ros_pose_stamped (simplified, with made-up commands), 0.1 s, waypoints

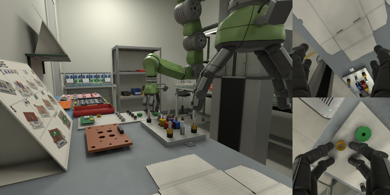R 311 -173 23, 0 0 -100, 77 64 0, 29, tips 18 -22 147, 18 23 146, -18 22 146, -18 -23 146. L 404 398 174, 0 0 -100, 83 -56 0, 126, tips 18 74 147, 18 -74 147, -18 -74 147, -18 74 147. Base. Camera 661 585 228, -38 -91 -16, -92 39 -1
right_pose: {position: {x: 0.3112, y: -0.1730, z: 0.0229}, orientation: {x: -0.426, y: -0.905, z: 0.000, w: 0.001}}
right_gripper: {position: 0.0291}
right_thumb: {thumb_x: 0.0181, thumb_y: -0.0222, thumb_z: 0.1469}
right_index: {index_x: 0.0184, index_y: 0.0230, index_z: 0.1464}
right_middle: {middle_x: -0.0184, middle_y: 0.0221, middle_z: 0.1463}
right_ring: {ring_x: -0.0184, ring_y: -0.0227, ring_z: 0.1464}
left_pose: {position: {x: 0.4038, y: 0.3978, z: 0.1737}, orientation: {x: 0.883, y: 0.470, z: 0.001, w: 0.001}}
left_gripper: {position: 0.1261}
left_thumb: {thumb_x: 0.0184, thumb_y: 0.0740, thumb_z: 0.1466}
left_index: {index_x: 0.0184, index_y: -0.0741, index_z: 0.1465}
left_middle: {middle_x: -0.0184, middle_y: -0.0741, middle_z: 0.1465}
left_ring: {ring_x: -0.0184, ring_y: 0.0741, ring_z: 0.1465}
base: {forward: 0.0000, left: 0.0000, turn_left: 0.000}

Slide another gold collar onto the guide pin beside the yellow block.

right_pose: {position: {x: 0.3112, y: -0.1730, z: 0.0229}, orientation: {x: -0.420, y: -0.908, z: 0.000, w: 0.000}}
right_gripper: {position: 0.0226}
right_thumb: {thumb_x: 0.0181, thumb_y: -0.0162, thumb_z: 0.1459}
right_index: {index_x: 0.0184, index_y: 0.0190, index_z: 0.1464}
right_middle: {middle_x: -0.0184, middle_y: 0.0181, middle_z: 0.1463}
right_ring: {ring_x: -0.0184, ring_y: -0.0187, ring_z: 0.1464}
left_pose: {position: {x: 0.4036, y: 0.3979, z: 0.1736}, orientation: {x: 0.884, y: 0.467, z: 0.000, w: 0.001}}
base: {forward: -0.0001, left: 0.0001, turn_left: 0.000}
